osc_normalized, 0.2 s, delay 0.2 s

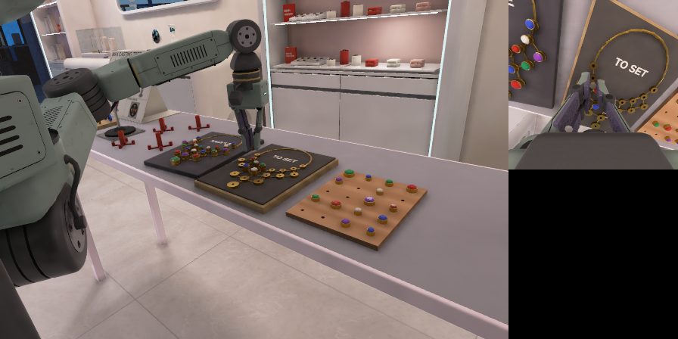R 757 -71 69, 0 0 -100, -1 -100 0, 11. Base. Camera 23 -373 346, 85 35 -40, 35 -93 -9

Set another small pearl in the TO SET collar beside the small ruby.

[-0.004, -0.002, -0.038, 0.000, 0.000, 0.000, 1.00, 0.000, 0.000, 0.000]
